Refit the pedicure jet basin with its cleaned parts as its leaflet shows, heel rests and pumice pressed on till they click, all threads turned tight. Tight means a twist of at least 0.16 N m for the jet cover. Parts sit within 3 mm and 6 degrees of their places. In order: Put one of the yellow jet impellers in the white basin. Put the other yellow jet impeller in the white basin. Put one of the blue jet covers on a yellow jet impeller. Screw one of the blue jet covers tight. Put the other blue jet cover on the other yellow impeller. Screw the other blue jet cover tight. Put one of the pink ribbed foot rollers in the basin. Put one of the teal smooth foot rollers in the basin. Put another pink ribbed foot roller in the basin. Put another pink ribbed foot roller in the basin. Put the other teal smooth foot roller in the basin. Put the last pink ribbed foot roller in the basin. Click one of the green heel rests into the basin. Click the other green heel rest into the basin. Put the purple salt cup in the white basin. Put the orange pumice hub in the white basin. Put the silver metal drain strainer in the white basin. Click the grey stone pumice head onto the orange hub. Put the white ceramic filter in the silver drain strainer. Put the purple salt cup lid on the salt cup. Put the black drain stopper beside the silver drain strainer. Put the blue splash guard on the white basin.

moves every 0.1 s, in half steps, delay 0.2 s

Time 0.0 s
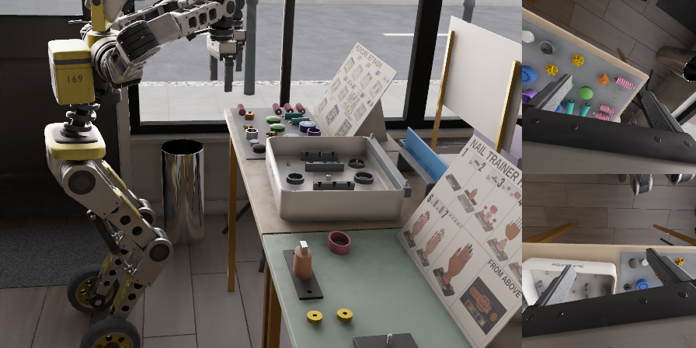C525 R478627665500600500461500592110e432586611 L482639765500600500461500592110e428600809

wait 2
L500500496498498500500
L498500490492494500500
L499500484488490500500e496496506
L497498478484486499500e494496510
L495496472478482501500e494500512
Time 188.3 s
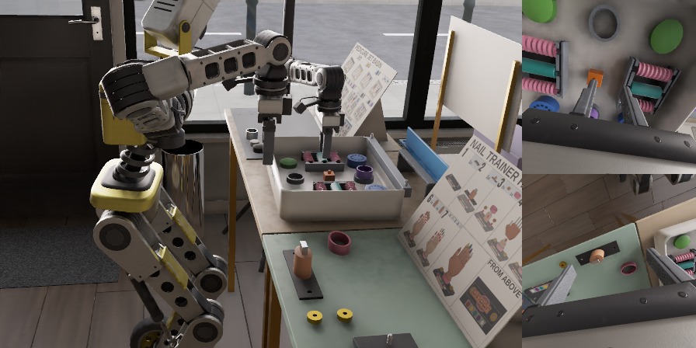C525 R510627544500600500500500600110e446586512 L549665646501600500491500600037e519624713

L445504592e452502593
L444504593501500501517e444506591
L444504593e435504588
L442504592
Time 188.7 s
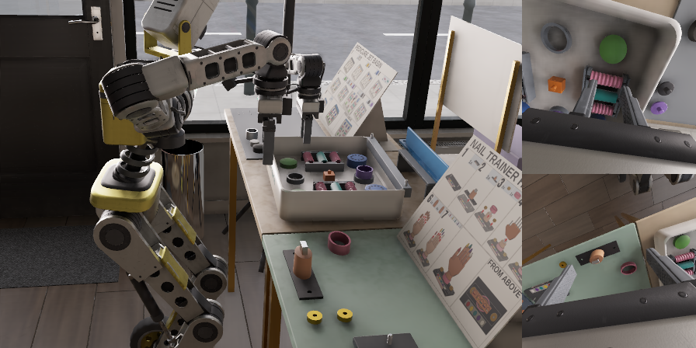C525 R510627544500600500500500600110e446586512 L537664666501600500491500600040e508624734

L444504591
L445504592
L444504593
L444504591
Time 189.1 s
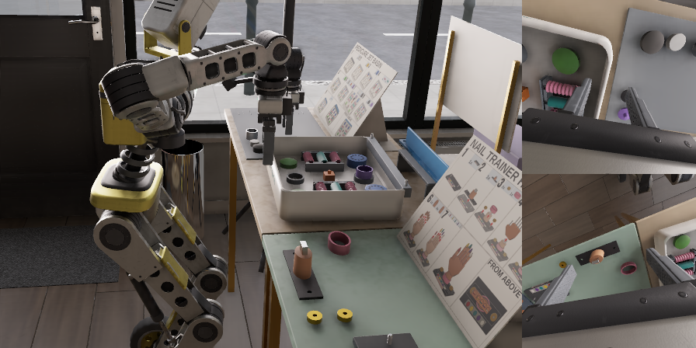C525 R510627544500600500500500600110e446586512 L524665686501600500491500600054e490624751

L444506591
L445508592
L446514588
L449518582
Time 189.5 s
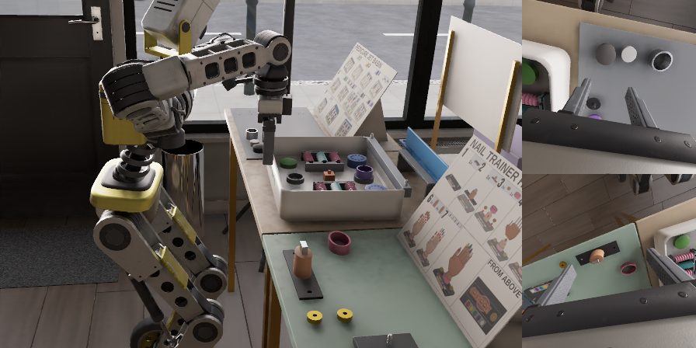C525 R510627544500600500500500600110e446586512 L512666706501600500491500600054e463621763

L461524565
L473528544
L487520521
hold
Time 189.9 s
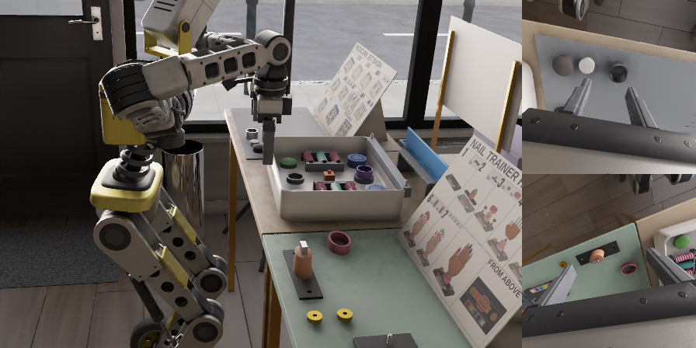C525 R509627544500600500500500600110e446586512 L502671722500600500491500600054e442617764

hold
L500500500
L500506500
L500536500
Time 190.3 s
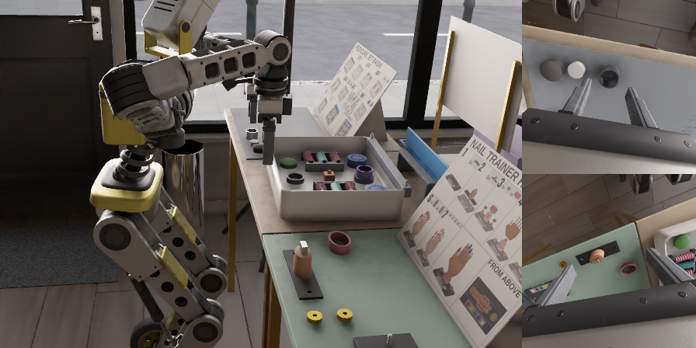C525 R510627544500600500500500600110e446586512 L501672723500600500491500600054e441617764

L501564501
L501558501
L500534500
L499514499
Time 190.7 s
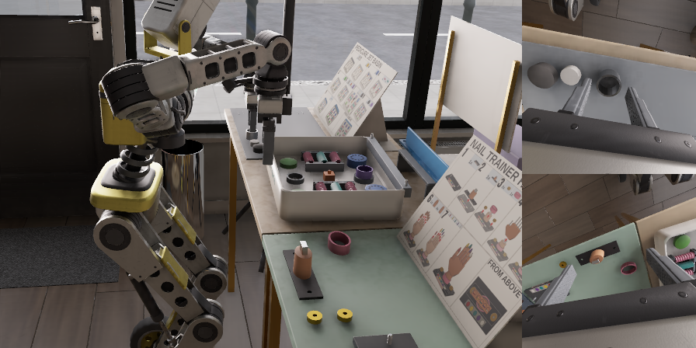C525 R510627544500600500500500600110e446586512 L501683724500600500491500600054e442617764

hold
hold
L501500501500500500476
hold
hold
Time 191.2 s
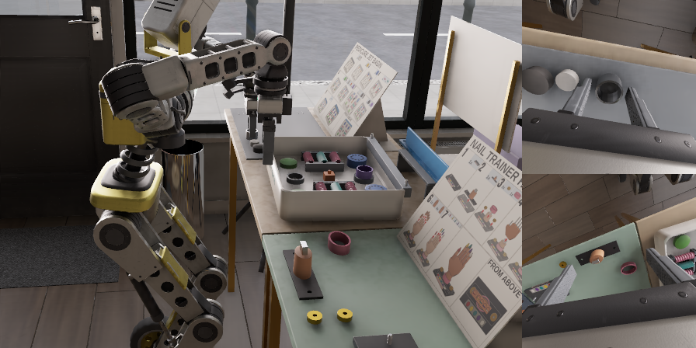C525 R510627544500600500500500600110e446586512 L501684723500600500491500600054e443617764

hold
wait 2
L501476496
L504450490
L508432475
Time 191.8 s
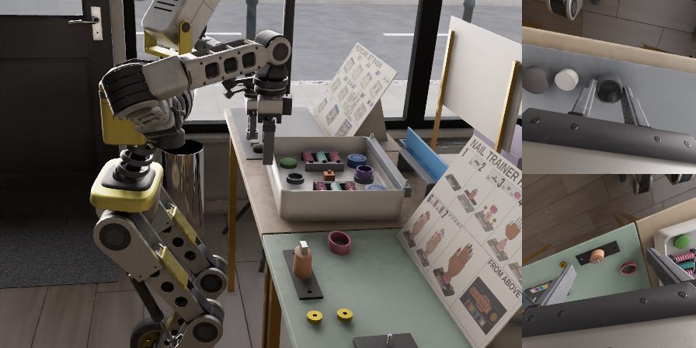C525 R510627544500600500500500600110e446586512 L501684724500600500491500600039e443617764

L515426456
L525434435
L532448419
Re501500501 L534464409e626514476
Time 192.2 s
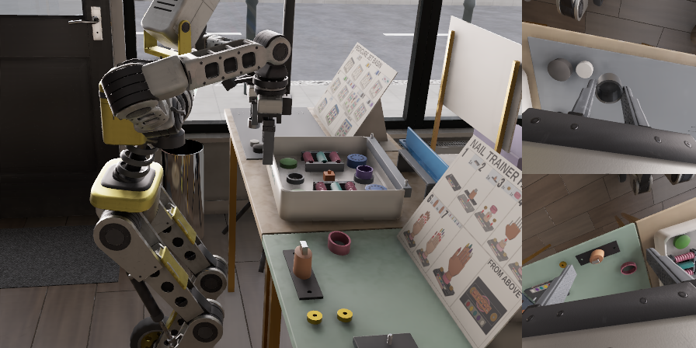C525 R510627544500600500500500600110e446586512 L504669716501600500491500600039e453620764

L535478405
L535486402
L534492401
L534494401
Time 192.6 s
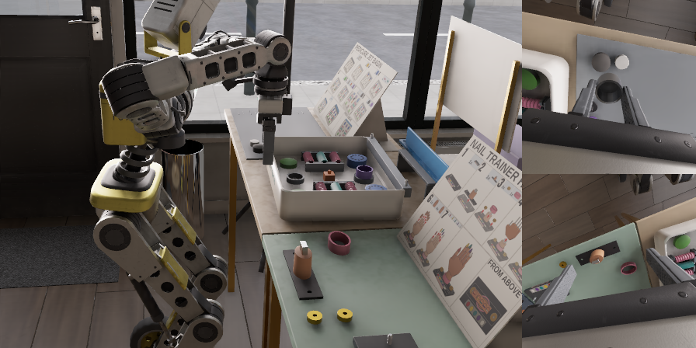C525 R510627544500600500500500600110e446586513 L512662696500600501491499600039e481622756

L534496401
L534496401e583482422
Re500498500 L531496401e571470421
L531498401e562478418
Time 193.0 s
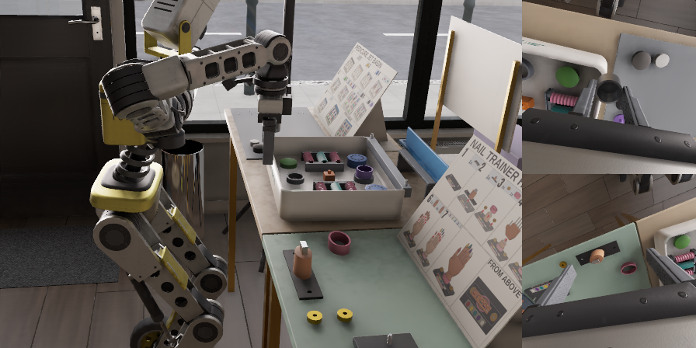C525 R510627544500600500500500600110e446586512 L519660674500600501491499600039e504621740

L531502401
L531508401
L529518402
L527534411
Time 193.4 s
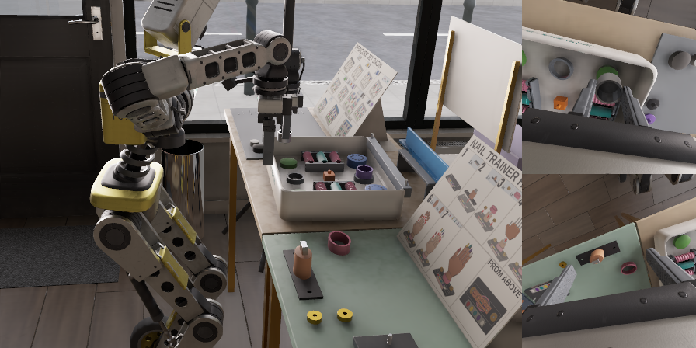C525 R510627544500600500500500600110e446585512 L526660652500600501491499600039e516618720

L522548424
L515554450
L508552477
L503532494
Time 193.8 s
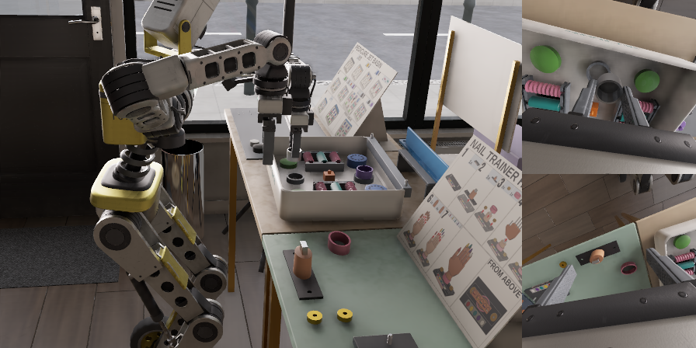C525 R510627544500600500500500600110e446585512 L532668634500600501491499600039e521623704

hold
L500500500
hold
L500502500
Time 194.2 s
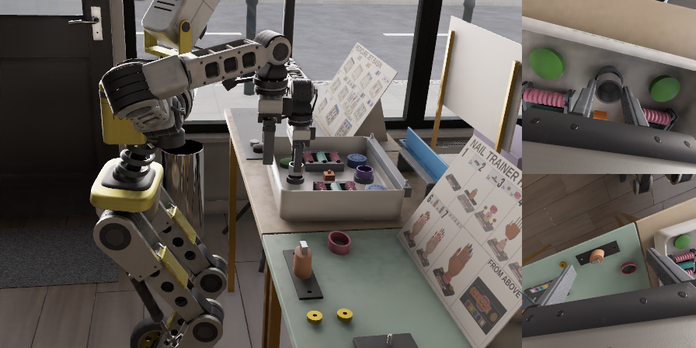C525 R510627544500600500500500600110e446586512 L532674632500600500491500600039e521625704

L500506500
L500512500
L500522500
L501530501
L501522501
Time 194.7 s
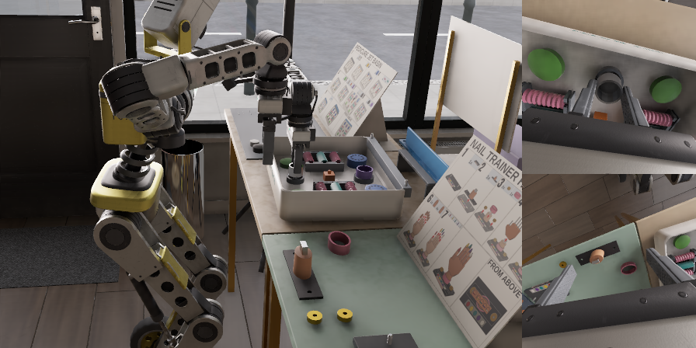C525 R510627544500600500500500600110e446586512 L532676632500600500491500600039e521627704

hold
hold
L500500500500500500510
L500500500500500500509
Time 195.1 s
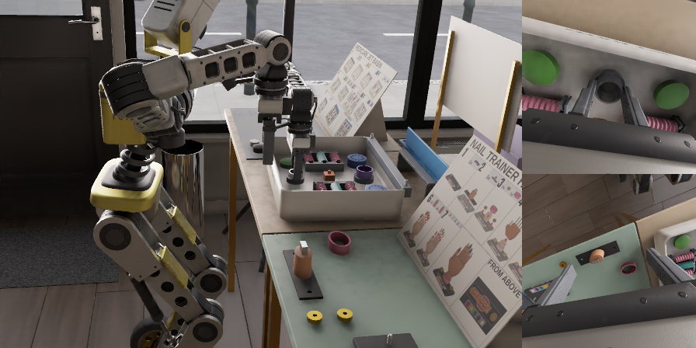C525 R510627544500600500500500600110e446586512 L532680633500600500491500600039e521628704

hold
hold
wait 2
L499474501500502500500e501480504
L496448507500508500500
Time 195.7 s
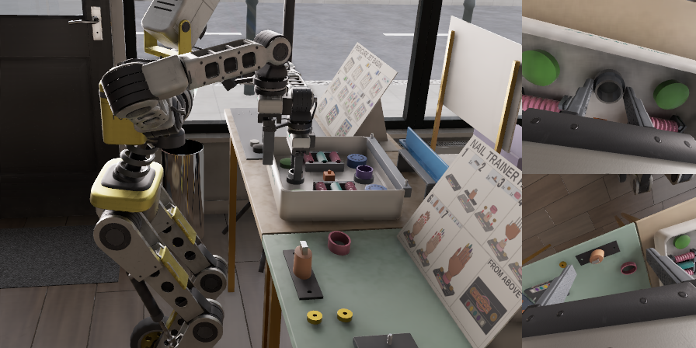C525 R510627544500600500500500600110e446586512 L532680633500600500491500600048e521628704

L489434531500514500500
L478434559500520500500
L469450582500522500500
L463472593500522500508
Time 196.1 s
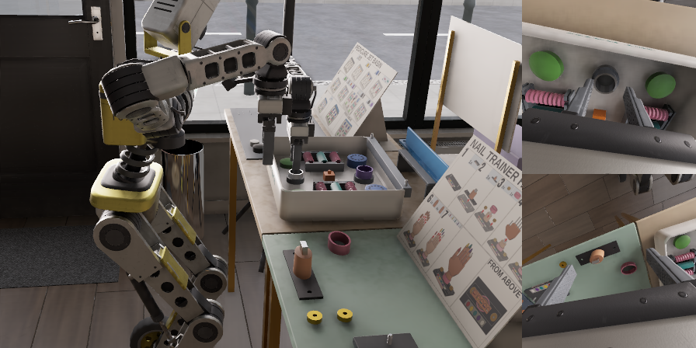C525 R510627544500600500500500600110e446586513 L530669637500600500499500600048e520621711

L461486602501522501500
L461492605500522503500
L459496603500522503500
L459498603501522501500e424498594
